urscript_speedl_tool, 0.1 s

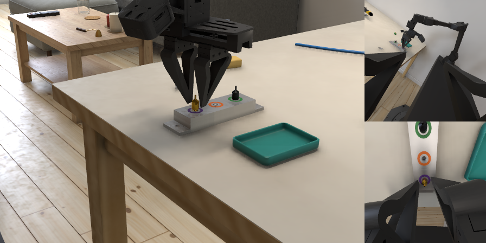R 17 234 613, 0 100 0, 76 0 -65, 22. L -328 49 768, 76 12 -64, -59 -29 -76, 66. Camera 275, 0 40 92, 100 0 0

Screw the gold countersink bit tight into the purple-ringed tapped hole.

speedl(in_tool([0.004, -0.001, 0.001, 0.01, 0.03, -0.63]), a=5) # right
rq_move(171) # right
speedl(in_tool([0.000, 0.000, 0.000, 0.00, 0.00, 0.00]), a=5) # left
rq_move(0) # left
